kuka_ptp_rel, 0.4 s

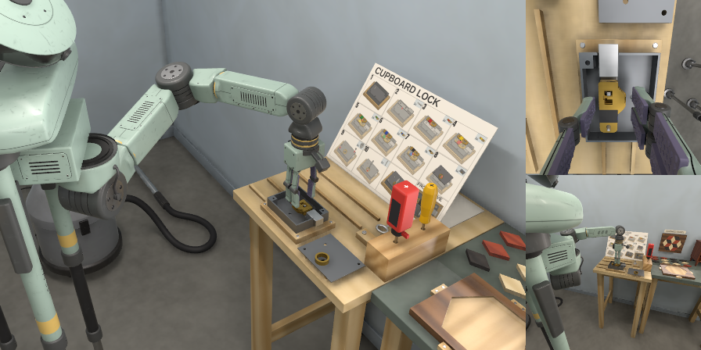R joints -62 104 81 103 74 95 22, 703 73 79, 0 -1 -100, -91 -42 0, 43. Torso joints 618. Base. Camera 464 -1026 932, 10 81 -58, 99 -12 0

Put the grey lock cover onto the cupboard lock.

PTP_REL {A1 10.49, A2 1.46, A3 1.45, A4 -0.89, A5 -0.96, A6 -1.46, A7 -9.58}
GRIP(45.9)
